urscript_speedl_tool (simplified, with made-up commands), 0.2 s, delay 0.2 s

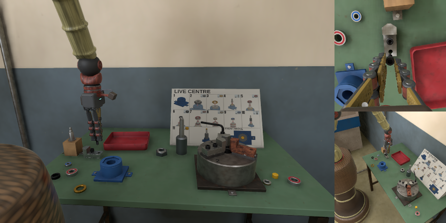R -286 315 755, 0 100 0, 14 0 99, 15. Base. Camera 1168, 0 28 96, 100 1 0

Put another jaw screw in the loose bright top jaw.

speedl(in_tool([0.000, 0.000, 0.000, 0.00, 0.00, 0.00]), a=5)
rq_move(237)
set_base([0.000, 0.000, 0.00])
